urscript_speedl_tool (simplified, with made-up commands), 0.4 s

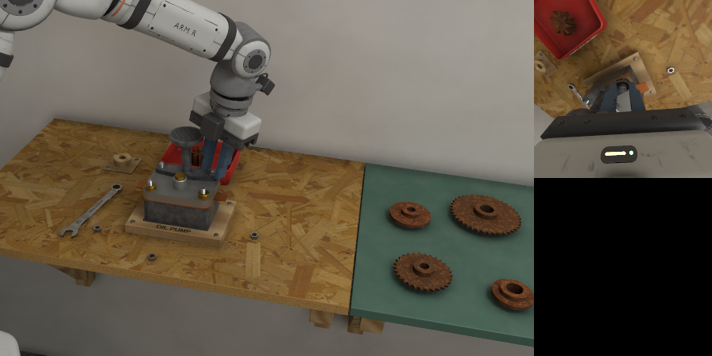R -58 584 955, -19 98 3, 80 17 -57, 20. Camera 685, 3 53 85, 100 -6 0

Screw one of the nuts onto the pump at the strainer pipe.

speedl(in_tool([0.001, 0.000, -0.001, 0.00, 0.00, -2.05]), a=5)
rq_move(209)
